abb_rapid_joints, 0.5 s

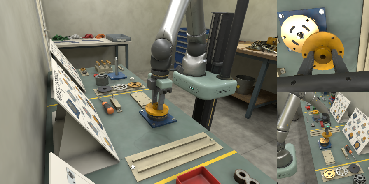R joints -29 32 4 106 -3 42 36, 468 270 103, 0 0 -100, 2 100 0, 38. Torso joints 515. Base. Camera 816 794 447, -40 -81 -42, -90 44 2
MoveAbsJ [-29.2,32.1,3.9,105.6,-3.2,42.1,36.1], vmax, fine, tool0;
g_MoveTo 37.7;
Set_torso [514.7];
Set_base [0.0,0.0,0.0];

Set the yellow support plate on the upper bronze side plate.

MoveAbsJ [-26.1,25.5,3.8,117.1,-2.8,37.4,33.0], vmax, fine, tool0;
g_MoveTo 0.2;
